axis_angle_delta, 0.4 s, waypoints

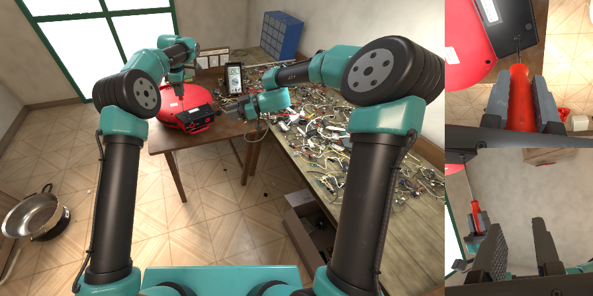R 642 -36 280, 8 92 -38, -100 9 0, 29. L 799 186 281, 0 -1 -100, -100 -6 0, 21. Camera 48 -1 739, 66 -1 -75, -1 -100 0

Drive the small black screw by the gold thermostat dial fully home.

right position: 0.0 0.0 0.0
left position: 0.1 0.2 -0.6; rotation: -0.01 0.00 1.00 39.3; gripper: 0.0
